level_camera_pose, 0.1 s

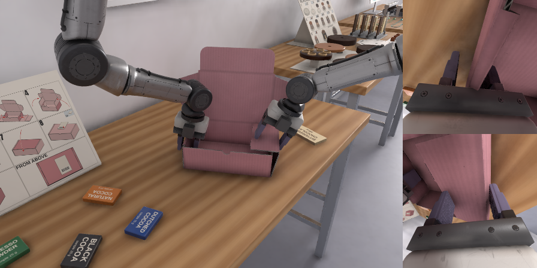R 190 468 793, -40 91 8, 89 41 -17, 63. L -48 520 841, -16 99 3, 97 17 -19, 37. Base. Camera 1351, -1 49 87, 100 1 0
R548617448460591508589541483063 L488630460484599503597517481037 B500500500

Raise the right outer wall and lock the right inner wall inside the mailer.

R545618449471596506594529482060 L487632460483598503597517481037
